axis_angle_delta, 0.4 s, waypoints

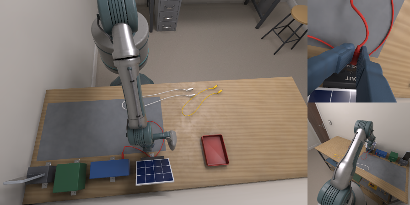R 699 -43 61, 4 16 -99, 25 95 16, 10. Base. Camera 815 -99 852, -37 17 -91, 33 94 4

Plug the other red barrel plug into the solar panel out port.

position: 1.0 0.5 -1.8; rotation: 0.87 0.50 0.01 0.3; gripper: 0.6
base: 0.0 -0.1 0.0
